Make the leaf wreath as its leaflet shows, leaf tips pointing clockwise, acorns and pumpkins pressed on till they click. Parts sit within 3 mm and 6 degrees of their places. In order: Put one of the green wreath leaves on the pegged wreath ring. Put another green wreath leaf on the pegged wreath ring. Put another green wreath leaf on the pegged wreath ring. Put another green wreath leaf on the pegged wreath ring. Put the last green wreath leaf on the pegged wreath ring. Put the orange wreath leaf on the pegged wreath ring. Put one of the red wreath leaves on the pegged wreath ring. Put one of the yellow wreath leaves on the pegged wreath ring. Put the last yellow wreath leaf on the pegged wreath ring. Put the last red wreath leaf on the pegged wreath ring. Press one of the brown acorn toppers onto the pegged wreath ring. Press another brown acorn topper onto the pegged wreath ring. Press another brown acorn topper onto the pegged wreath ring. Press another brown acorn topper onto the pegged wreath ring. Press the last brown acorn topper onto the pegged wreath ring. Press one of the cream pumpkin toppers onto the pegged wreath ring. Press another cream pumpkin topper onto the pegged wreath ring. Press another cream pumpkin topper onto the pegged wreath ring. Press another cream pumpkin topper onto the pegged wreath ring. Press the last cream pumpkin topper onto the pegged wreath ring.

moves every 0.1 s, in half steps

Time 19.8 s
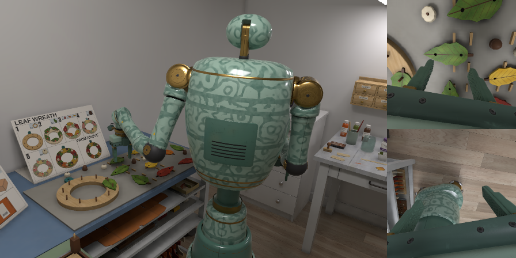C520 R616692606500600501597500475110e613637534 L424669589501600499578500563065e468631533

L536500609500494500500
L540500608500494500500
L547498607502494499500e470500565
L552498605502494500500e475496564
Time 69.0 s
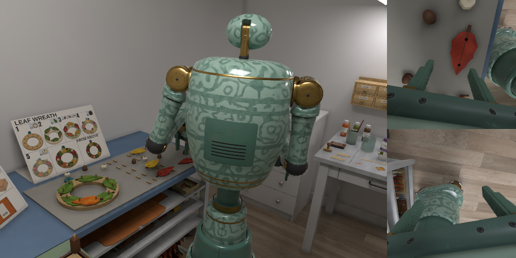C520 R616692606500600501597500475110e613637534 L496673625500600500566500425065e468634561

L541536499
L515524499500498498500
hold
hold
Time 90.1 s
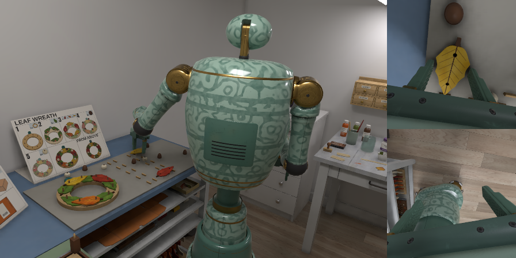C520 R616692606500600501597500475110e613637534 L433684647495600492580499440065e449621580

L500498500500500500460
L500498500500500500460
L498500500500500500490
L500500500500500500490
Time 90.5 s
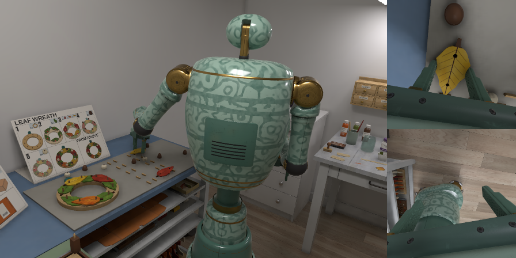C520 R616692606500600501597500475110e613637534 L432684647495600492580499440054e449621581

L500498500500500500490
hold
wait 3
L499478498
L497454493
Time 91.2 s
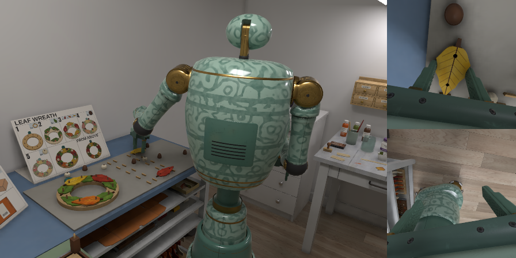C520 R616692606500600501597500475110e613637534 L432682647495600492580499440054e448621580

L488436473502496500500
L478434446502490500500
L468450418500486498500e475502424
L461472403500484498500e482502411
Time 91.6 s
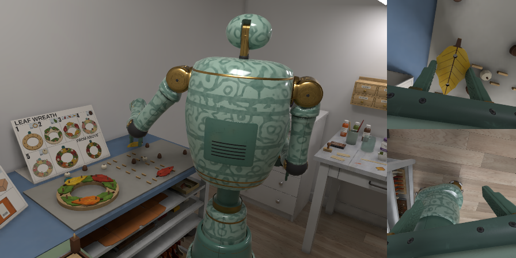C520 R616692606500600501597500475110e613637534 L428670637495600494584501445054e443620569

L462490392500482498500e488502403
L466498391500482500500e497502401
L470500390500482500500e507502401
L473500389500482500500e515498401
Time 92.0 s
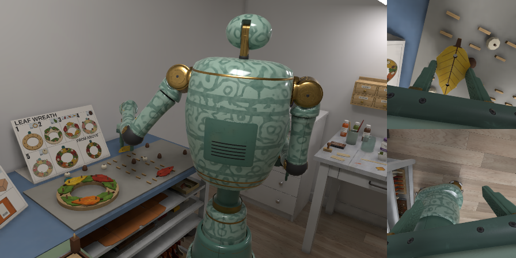C520 R616692606500600501597500475110e613637534 L421668615496600495590501456054e443621549

L477502386502482500500e523496401
L480502384502482500500e531494403
L486502384500482500500e538492406
L490500385500482498500e545488412
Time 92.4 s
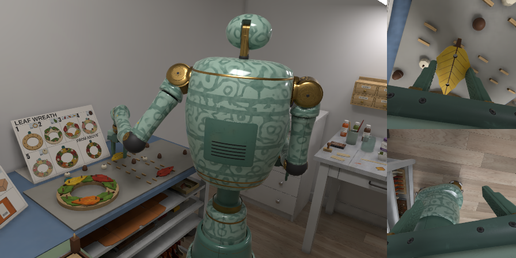C520 R616692606500600501597500475110e613637534 L417668591497600496595502468054e449620529

L496502386500482498500e553488416
L500500385502484500500e558484419
L504500386502484500500e563482424
L508500387502482500500e567480432
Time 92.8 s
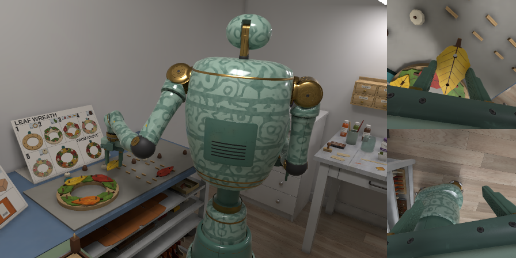C520 R616692606500600501597500475110e613637534 L416668568497600498598502480054e461617511

L514502386500482498500e572480439
L516504387500482498500e574478446
L519508392502484499500e576478454
L521514400502484500500e574482466
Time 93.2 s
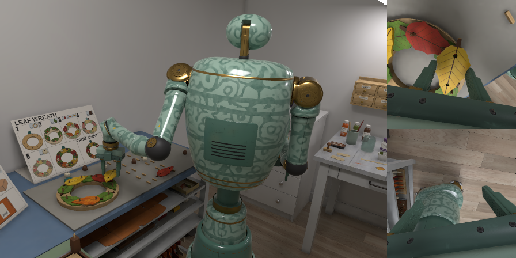C520 R616692606500600501597500475110e613637534 L420669544498600499600501493054e477612500

L517524428500488500500e556492482
L512528458e533502498
L504520482
L501508494
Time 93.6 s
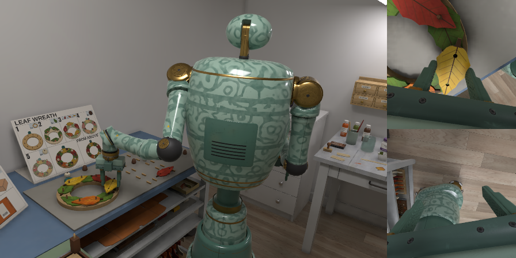C520 R616692606500600501597500475110e613637534 L422674534499600499600501498054e485612498

hold
hold
L500500502
L500504502500498500500
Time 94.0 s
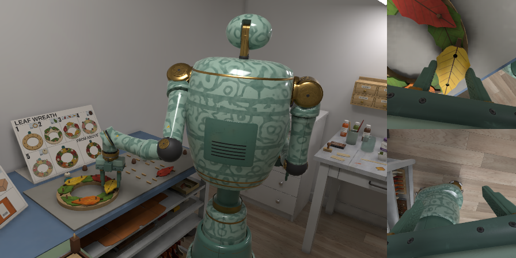C520 R616692606500600501597500475110e613637534 L422674534498600499600501498054e485612498

L500508502
L500510500
L500514500
L500520500
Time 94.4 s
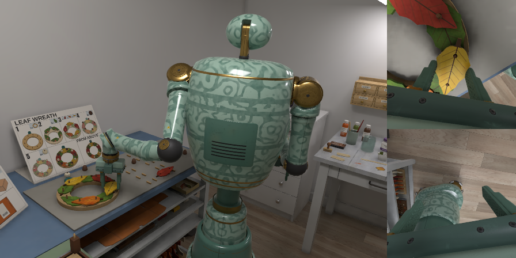C520 R616692606500600501597500475110e613637534 L422677534499600499600501499054e485613499

L500518500
L500512500
hold
hold
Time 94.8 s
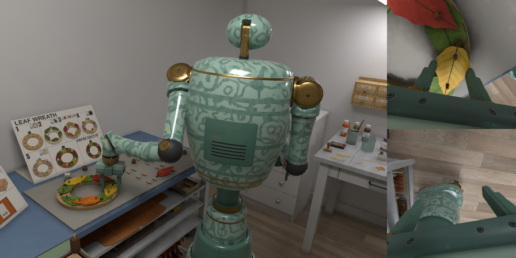C520 R616692606500600501597500475110e613637534 L422679534498600499600502499054e485614500

L500500500500500500511
hold
hold
hold
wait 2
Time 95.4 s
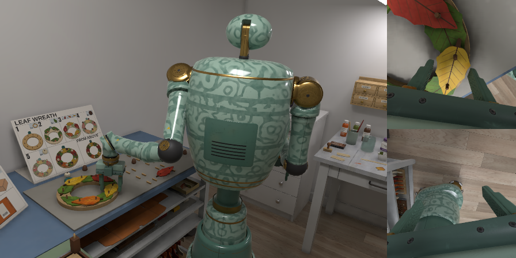C520 R616692606500600501597500475110e613637534 L422679534498600499600502499065e485614500

L501476502
L503456513502502500500
L508450543502510499500e482492496
L517460578503518497500e469504509
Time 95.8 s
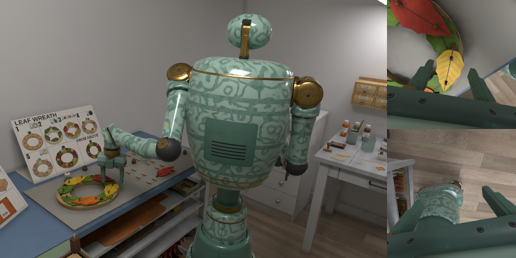C520 R616692606500600501597500475110e613637534 L424671540499600500600501494065e484612498

L524474598503524497500e463514518
L534488602503526497500e463518524
L546494601505528495500e470522530
L556498595505528495500e478524532
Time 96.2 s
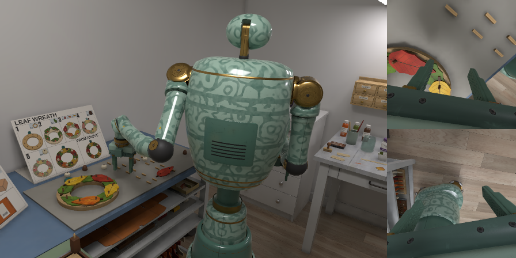C520 R616692606500600501597500475110e613637534 L432669561502600503597499475065e477615503

L565500589505526497500e490526533
L573500583505526497500e499526531
L582498571505528497500e510524527
L590500562507528497500e519524525
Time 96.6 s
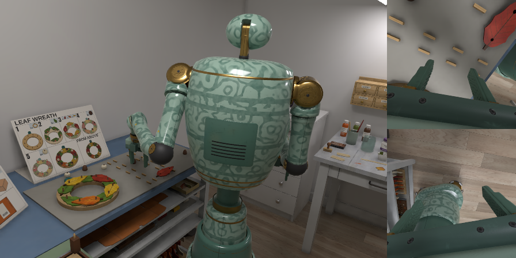C520 R616692606500600501597500475110e613637534 L447669577504600505590499457065e477621509

L596502553507528497500e532522520
L599508544505528497500e541518516
L599518533505526497500e549510509
L591530523505524497500e531500497
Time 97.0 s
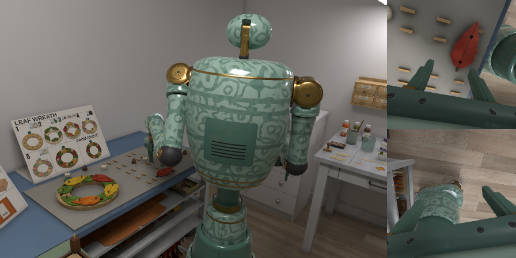C520 R616692606500600501597500475110e613637534 L468671586507599508580500440065e485625513

L565536513505518497500e501494488
L534536506504512499500e490494489
L512524501e495496495
hold
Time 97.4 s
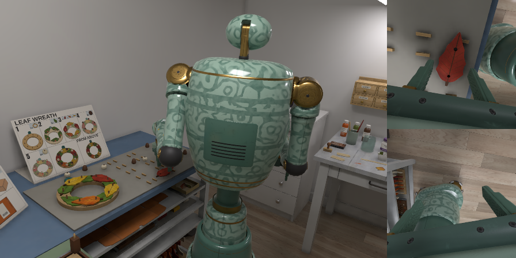C520 R616692606500600501597500475110e613637534 L475677587507599509575501434065e485624511

hold
hold
L500512502500500498500
L501524504
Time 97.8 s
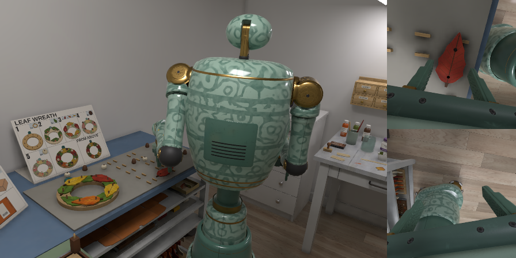C520 R616692606500600501597500475110e613637534 L475679587508599510576500435065e485624511

L501524504
L501518502
L500510500
L500504500
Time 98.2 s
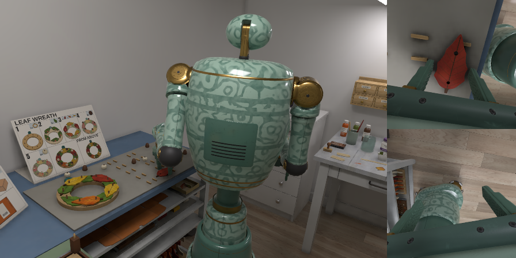C520 R616692606500600501597500475110e613637534 L475682588509599510576500434065e485624512

hold
hold
L500500498500500500460
L500500498500500500460
L500500500500500500460
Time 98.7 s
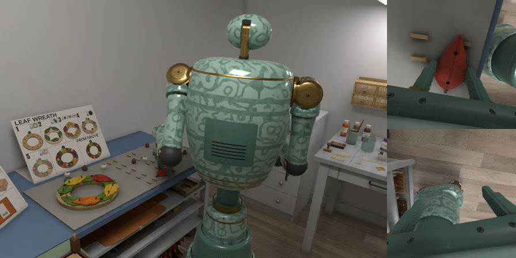C520 R616692606500600501597500475110e613637534 L475683588508599510575500434054e485624512

L500500500500500500490
L500500500500500500490
L500498500500500500490
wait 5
L499478498
L493454496500498500500
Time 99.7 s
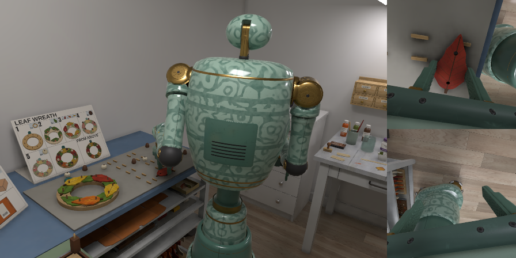C520 R616692606500600501597500475110e613637534 L475681588508599510575500434054e485624512

L467440492498488500500
L436440485496478499500e472498504
L409456477494470499500e461492499
L394476469494464499500e454486495
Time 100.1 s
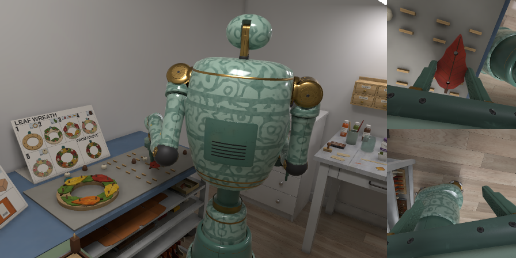C520 R616692606500600501597500475110e613637534 L463670585508599509584498445054e479623511

L389490464494462499500e455484491
L391496458494464499500e459482490
L392498454496464501500e465482490
L393500448496464501500e470482489
